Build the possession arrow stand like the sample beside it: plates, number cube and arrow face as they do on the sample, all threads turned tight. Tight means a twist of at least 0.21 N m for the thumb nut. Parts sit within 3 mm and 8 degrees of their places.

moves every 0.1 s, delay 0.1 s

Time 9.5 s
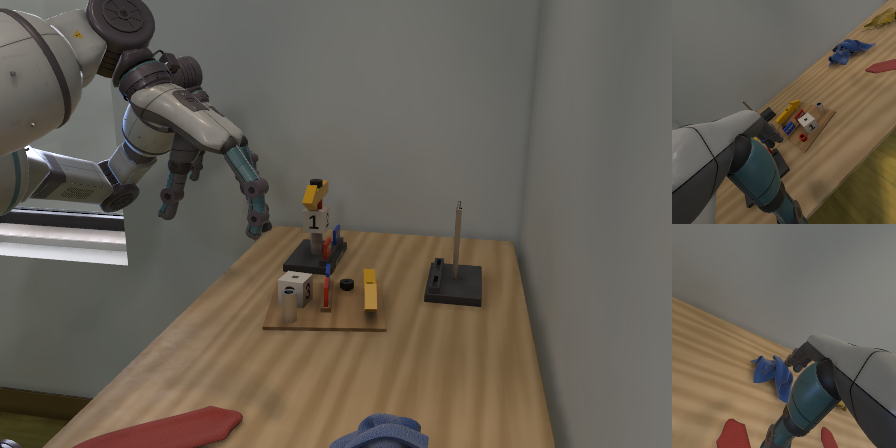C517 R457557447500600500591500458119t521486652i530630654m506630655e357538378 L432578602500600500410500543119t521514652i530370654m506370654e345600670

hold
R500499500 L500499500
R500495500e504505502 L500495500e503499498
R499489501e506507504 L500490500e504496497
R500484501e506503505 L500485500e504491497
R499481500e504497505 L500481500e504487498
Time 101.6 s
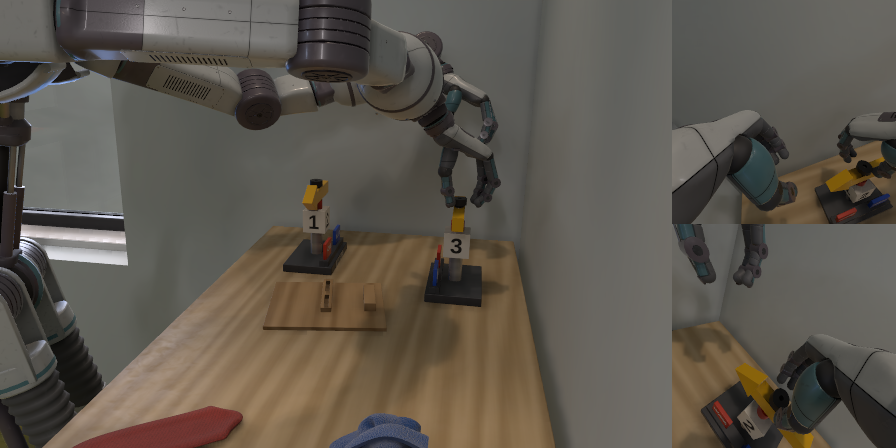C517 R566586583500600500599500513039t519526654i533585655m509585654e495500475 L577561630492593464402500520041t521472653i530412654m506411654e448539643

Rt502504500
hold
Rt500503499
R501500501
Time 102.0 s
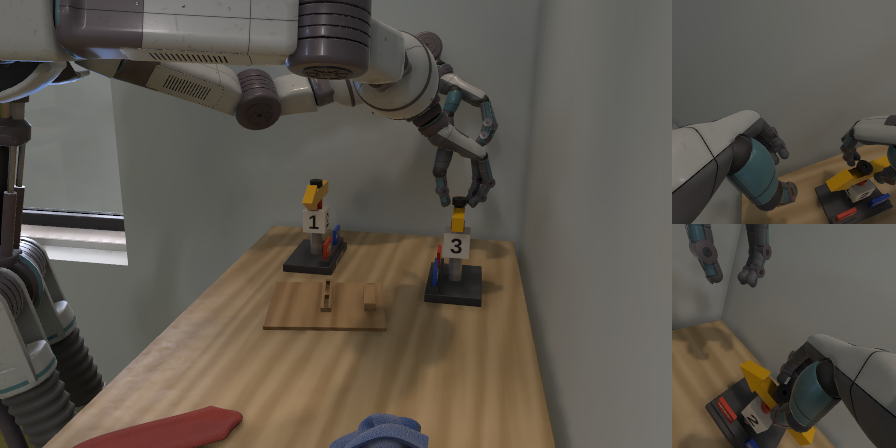C517 R564586583500600500599500513036t522529654i533585655m509585654e495500475 L577561630492593464402500520041t521472653i530412654m506411654e448539643

R505500501
R509499502
R510499507
R509500512
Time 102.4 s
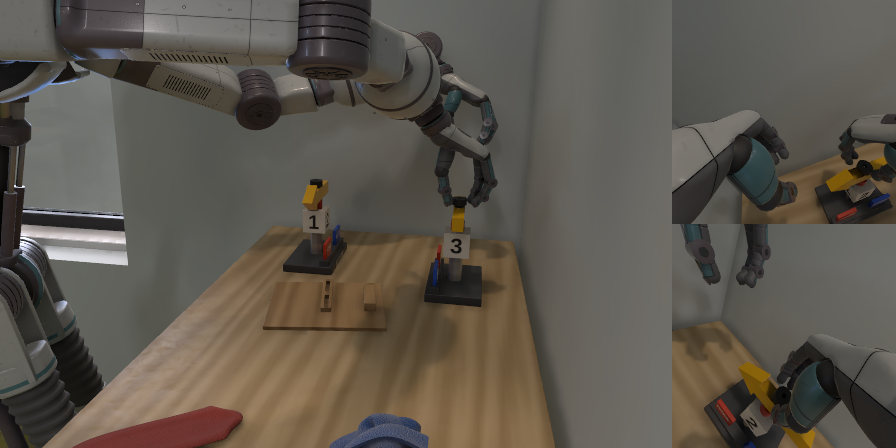C517 R566586583499600500599501513037t521528653i533585655m509585654e495500476 L577561630492593464402500520041t521472653i530412654m506411654e448539643

R511501513t501507500
R514501510t501510499
R518501503t501512499
R519501496t499514498e500500507
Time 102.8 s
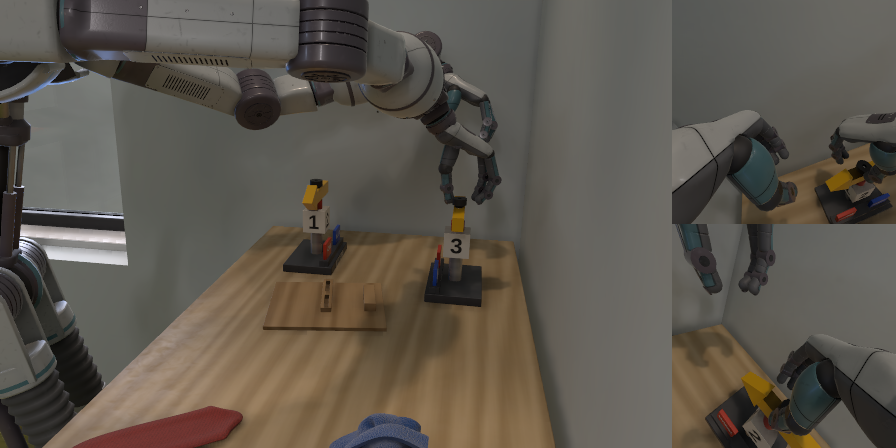C517 R569585588499600500599501513043t523522654i533585655m509585654e495502482 L576561630492593464402500520041t521472653i530412654m506411654e448539643

R516501488t497513498
R512500483t494508498
R505501480t492503499
R498502480t492498500
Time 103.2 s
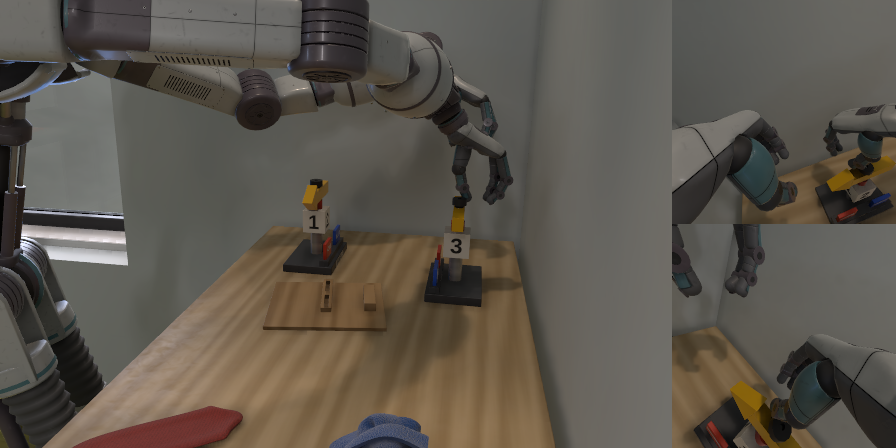C517 R576585585499600500599501513025t525540652i533585655m509585654e495502481 L577561630492593464402500520041t521472653i530412654m506411654e449539643

R490502485t494494501
R486501490t497492502
R484500498t499491502
R484501503t501492501e500495497
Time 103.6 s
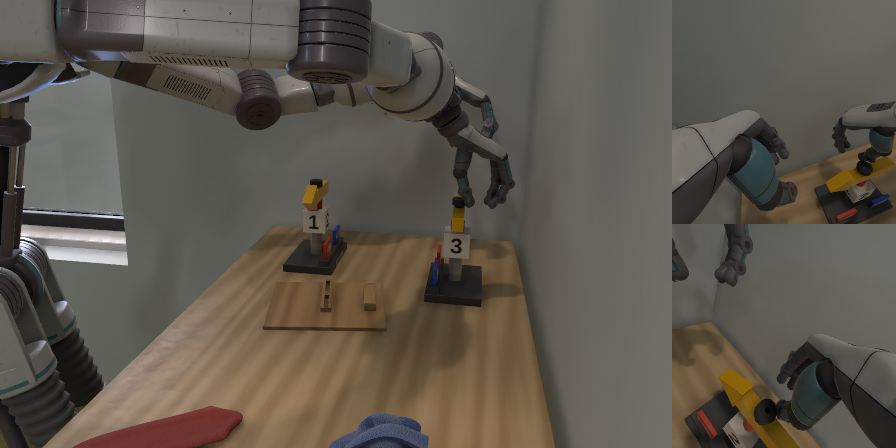C517 R572586579500600500599500513028t517537652i533585655m509585654e495501474 L577561630492593464402500520041t521472653i530412654m506411654e449539643

R486501510t503492501e500496505
R488500514t505493501e501498509
R488500511t507496501
R488500505t508500501
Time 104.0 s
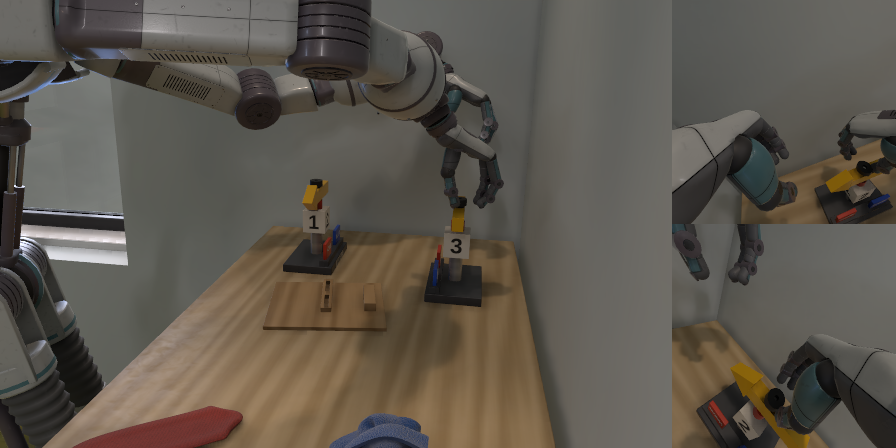C517 R567586582500600500599500513038t516527653i533585655m509585654e495500475 L577561630492593464402500520041t521472653i530412654m506411654e448539643

Rt504502500
R498499499t501503500
Rt499503499
hold
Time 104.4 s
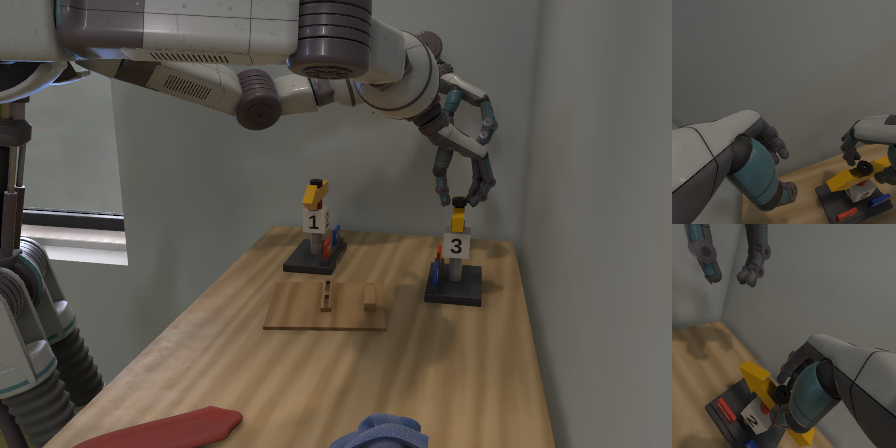C517 R564586582500600500599500513036t522529654i533585655m509585654e495500474 L577561630492593464402500520041t521472653i530412654m506411654e448539643

R501500501
R505500502
R509500503
R509500507
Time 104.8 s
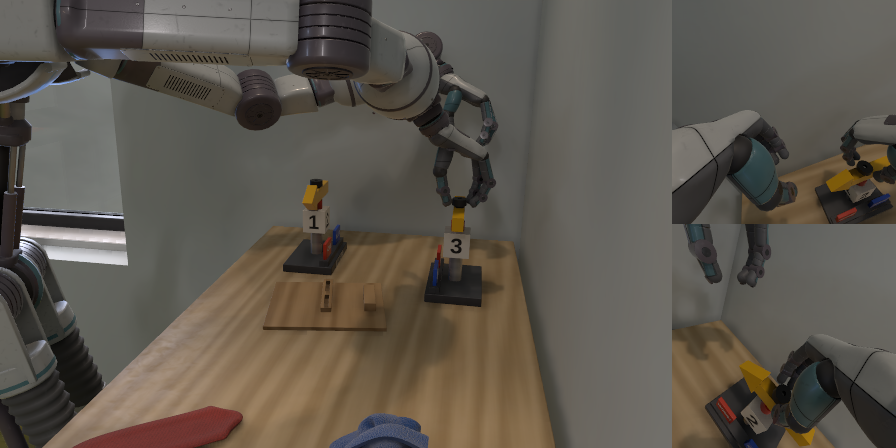C517 R565586583500600500599500513035t522530653i533585655m509585654e495500476 L577561630492593464402500520041t521472653i530412654m506411654e448539643

R508500512
R510500513t501506500
R514501511t502509500
R518501503t502512499e499500513
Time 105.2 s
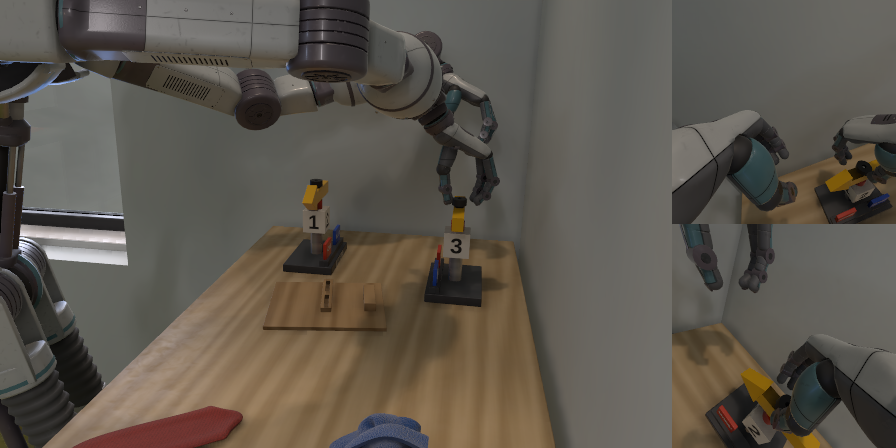C517 R568586587499600500599501513042t520523654i533585655m509585654e495502480 L577561630492593464402500520041t521472653i530412654m506411654e448539643

R519501496t500514498
R516501488t497512498
R511502483t494508499
R505502479t492504499
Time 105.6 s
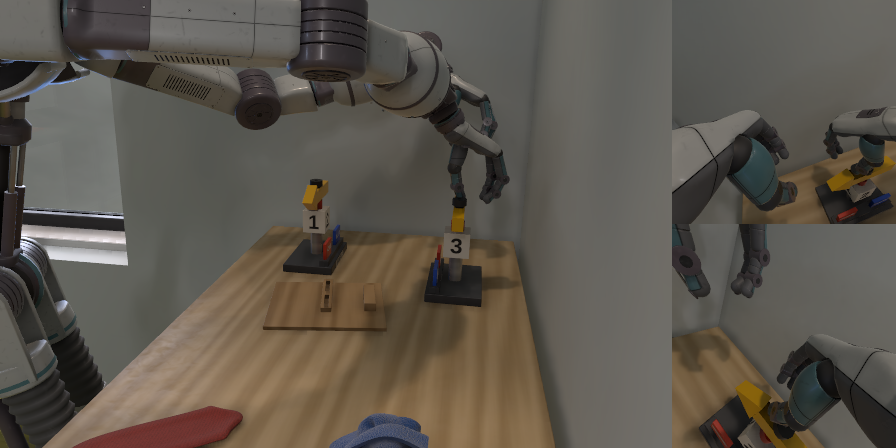C517 R574585588499600500599501513031t528534653i533585655m509585654e495502484 L577561631492593464402500520041t521472653i530412654m506411654e448539643

R499502479t491498500
R491502483t493493501
R486501487t495490502
R481500493t498490502e501494485
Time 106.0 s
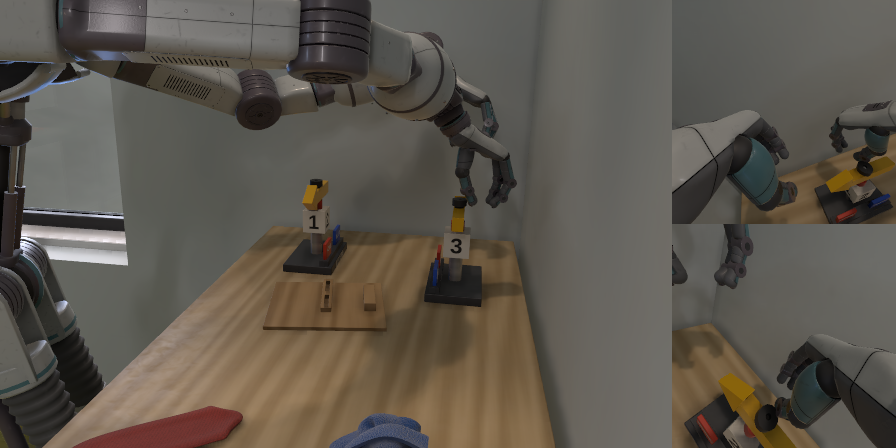C517 R574586579500600500599500513025t518540652i533585655m509585654e495501474 L577561629492593464402500520041t521472653i530412654m506411654e449539642

R479500498t500491501e501493490
R480501509t502494500
R486500515t504499500
R492500513499500501500
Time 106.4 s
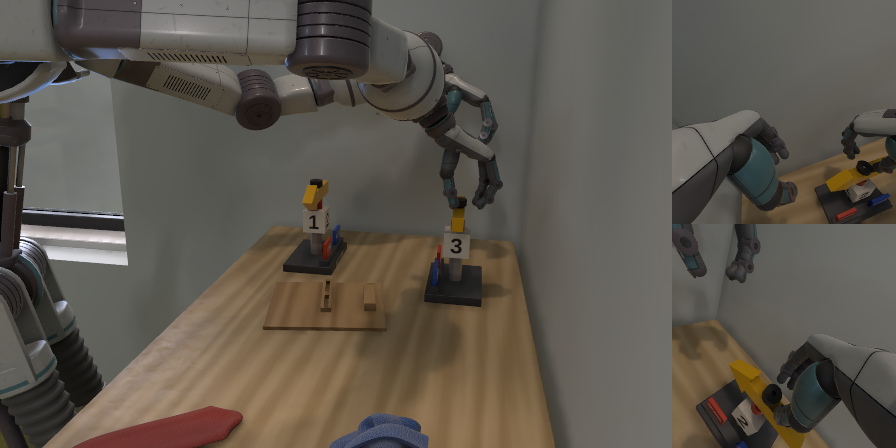C517 R566586580500600500599500513036t518529653i533585655m509585654e495500473 L577561630492593464402500520041t521472653i530412654m506411654e448539643

R496500506
hold
hold
hold
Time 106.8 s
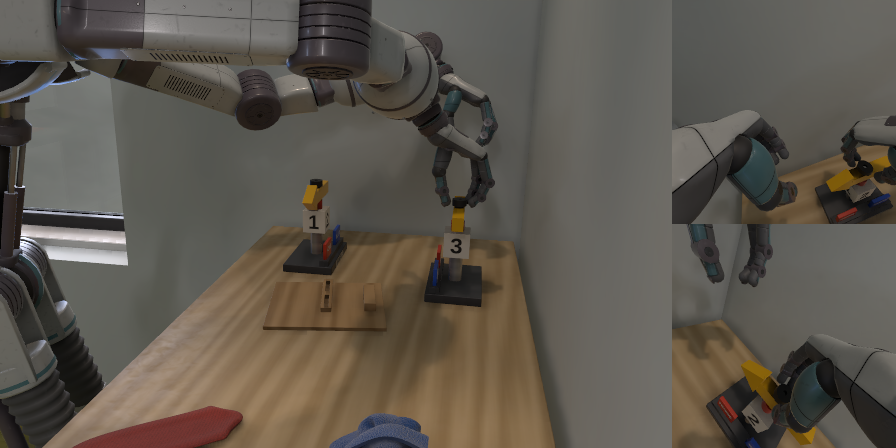C517 R564586583499600499599501513035t521530653i533585655m509585654e495500475 L577561630492593464402500520041t521472653i530412654m506411654e448539643

hold
Rt500502500i500497500m500499500
Rt500505500i500494500m500495500
hold
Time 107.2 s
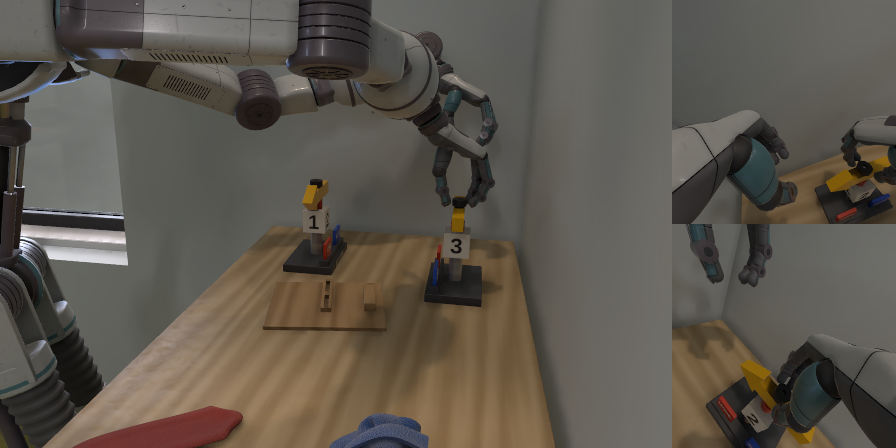C517 R564586583499600500599501513034t521531653i533585655m509585654e495500475 L577561630492593464402500520041t521472653i530412654m506411654e448539643

R500500499500502500500t500505500m500495500
R500500500500512500500t500501500i500499499m500495500
R500500500500524500500i500497499m500499500e500501522
R500500501500536500500t501505499i500494499m500499499
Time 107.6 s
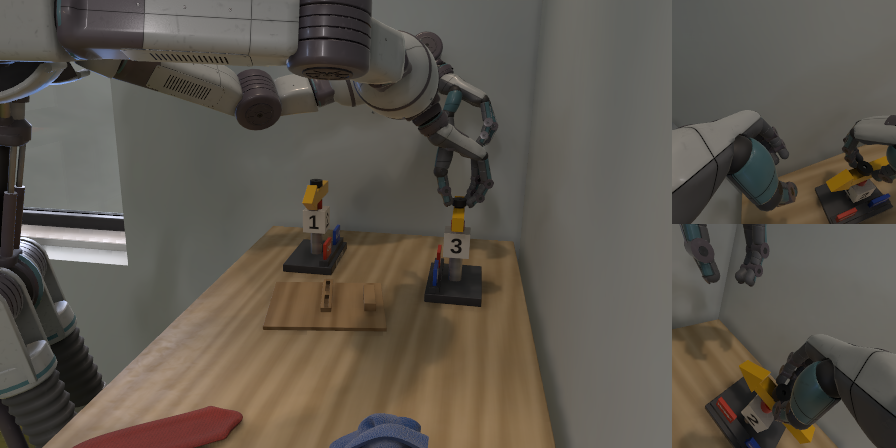C517 R564586583499600500600501502026t521534653i534582655m509580655e495500479 L577561630492593464402500520041t521472653i530412654m506411654e448539643

R500500502499544500500t502510497i499493498m500497498e496506548
R501500502499549500500t502512497i499493498m500496498
R501500501499548499500t502512497i499493498m500495498e489511559
R500500501498542499500i499494499m500496499
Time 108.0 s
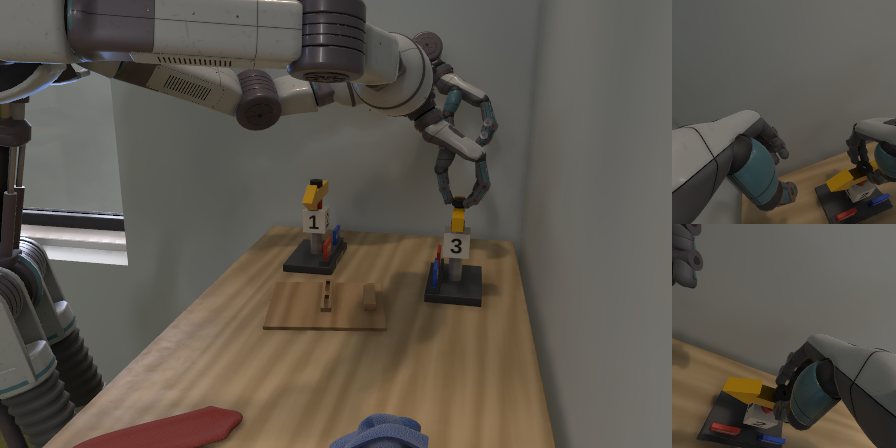C517 R564586583499600501583502444023t520535653i534579654m509579654e493504498 L577561630492593464402500520041t521472653i530412654m506411654e448539643

R500499501498533500500e487519545
R500500500499520500500t504512498
hold
hold
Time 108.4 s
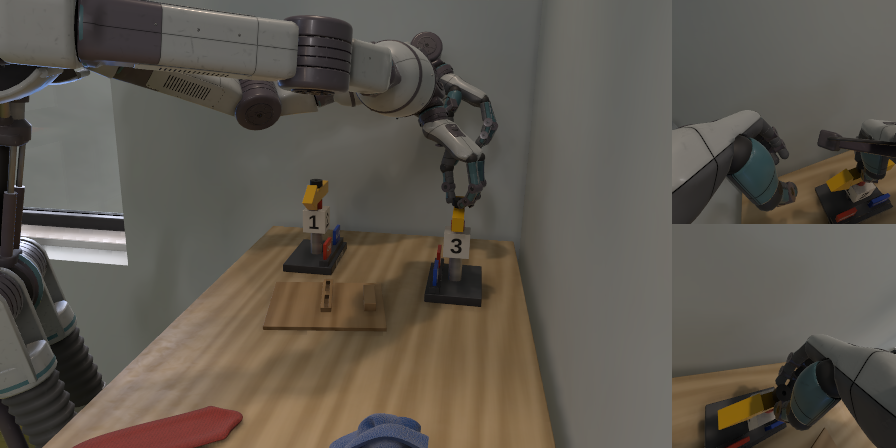C517 R564586583499600501555501416023t520536653i534579655m509579654e489509509 L577561630492593464402500520041t521472653i530412654m506411654e448539643

hold
Rt503509498i499495499m500497499
R501500500t501503500i500498500m500499500
Rt499500500i500501500m500501500
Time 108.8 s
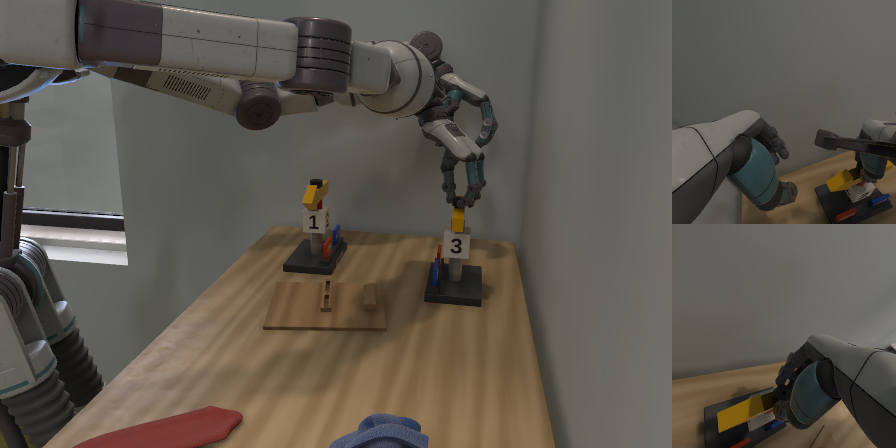C517 R564586583500600500555500416023t520536653i534579655m509579654e489509510 L577561630492593464402500520041t521472653i530412654m506411654e448539643

R501500500500498500500t500499500
R500501500500488500500m500501500e504504484
R500501500500475500500t500499500i500501500m500501500
R500501499500463500500t500497500i500503500m500503500
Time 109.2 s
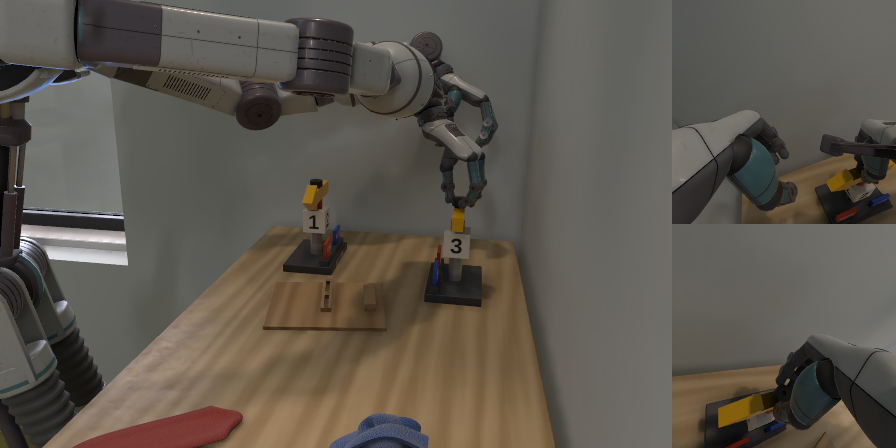C517 R564586583500600500564500423026t520534654i534581655m509580654e490510507 L577561630492593464402500520041t521472653i530412654m506411654e448539643

R500500498500455500500t500495500i500506500m500506500
R500499498501451500500t501496500i500504500m500506500
R500499499501450501500t501499500m500502500
R500500499501450501500e503497447
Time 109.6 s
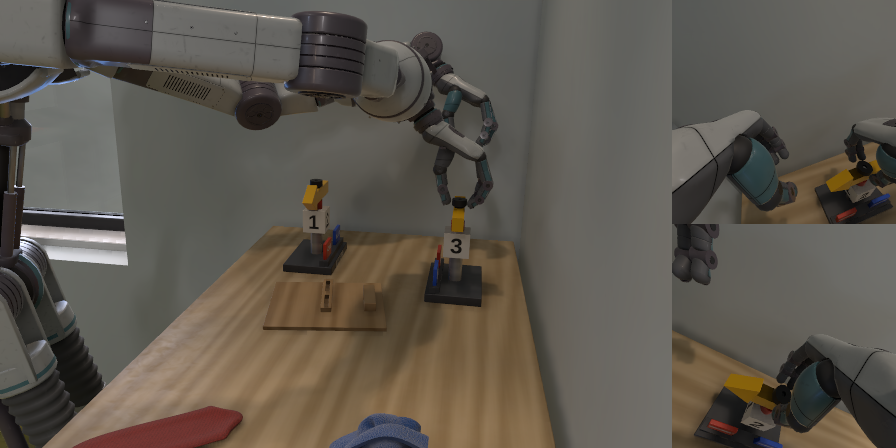C517 R564586583500600499599500484036t520529654i534586655m509586654e494508482 L577561630492593464402500520041t521472653i530412654m506411654e448539643

R500501500501450501500t501501500
R500500499502453501500e499499461
R500500499502457501500
R501499499502462500500
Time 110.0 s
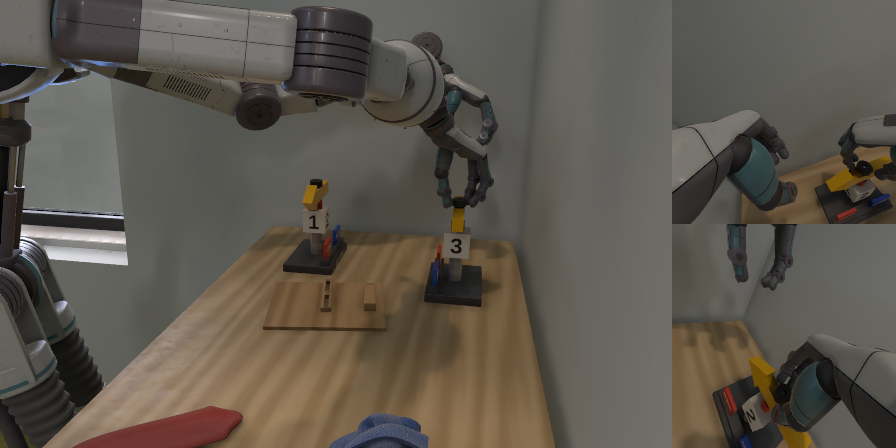C517 R564586582499600498587501549035t521530654i534586655m509585654e494507467 L577561630492593464402500520041t521472653i530412654m506411654e448539643

R501501500502466501500e499505488
R501500500502469501500
R501499500501471501500
R501500500501472501500
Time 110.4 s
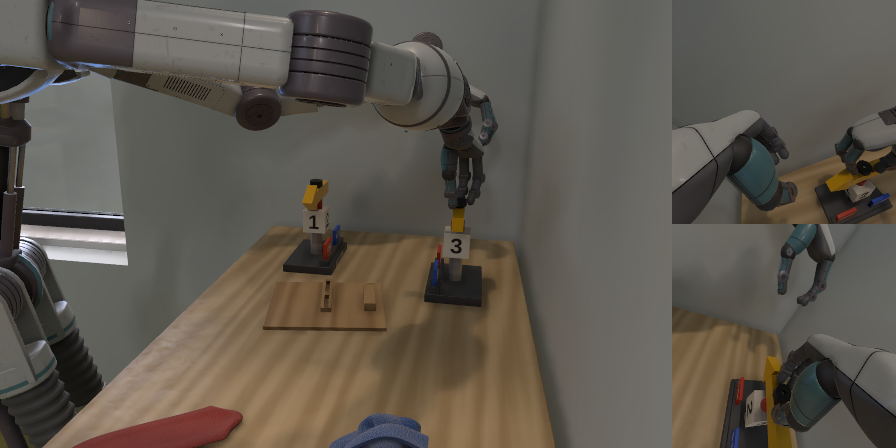C517 R564586582500600499557501582035t521530654i534586655m509585654e494510463 L577561630492593464402500520041t521472653i530412654m506411654e448539643

R501500501501472501500
R500501500501471501500
R500500500500469500500
R501500500500466500500e499511533
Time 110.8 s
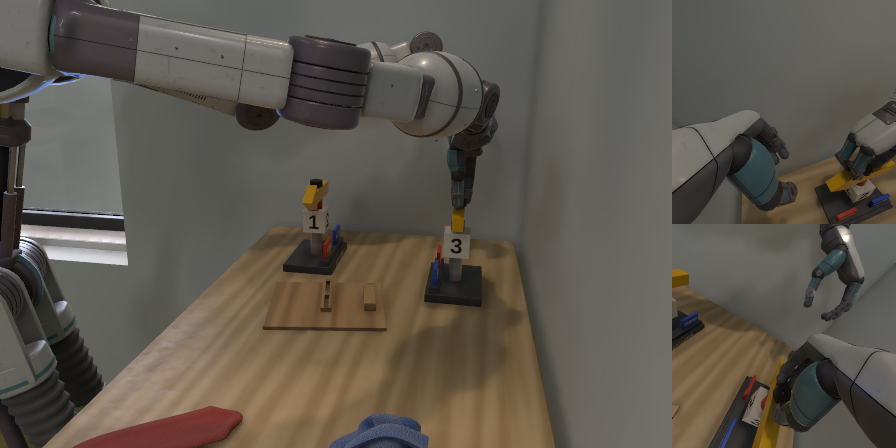C517 R564586582499600500518501598035t521530654i534586655m509585654e493518469 L577561630492593464402500520041t521472653i530412654m506411654e448539643

R501501501500465500500
R500501502500467500500
R499502501499473501500
R500501501499484501500
